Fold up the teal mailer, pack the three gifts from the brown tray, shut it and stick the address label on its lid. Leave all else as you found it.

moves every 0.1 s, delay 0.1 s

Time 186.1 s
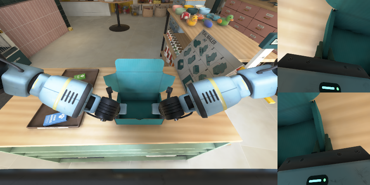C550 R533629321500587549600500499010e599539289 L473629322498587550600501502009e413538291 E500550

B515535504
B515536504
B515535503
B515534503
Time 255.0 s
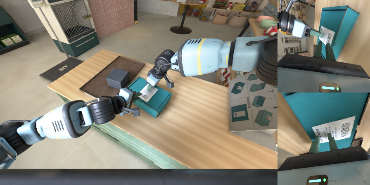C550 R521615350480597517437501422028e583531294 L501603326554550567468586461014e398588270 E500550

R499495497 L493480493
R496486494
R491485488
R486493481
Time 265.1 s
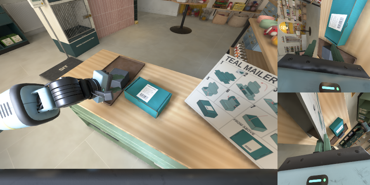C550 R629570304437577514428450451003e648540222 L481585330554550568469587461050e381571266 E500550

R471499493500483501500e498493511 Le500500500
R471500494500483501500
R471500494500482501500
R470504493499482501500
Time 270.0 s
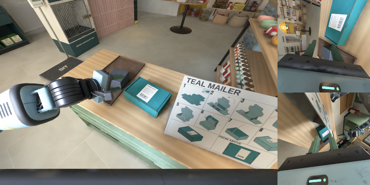C550 R616548309436576493448450431030e643528240 L481585330554550568469587461050e381571266 E500550

done
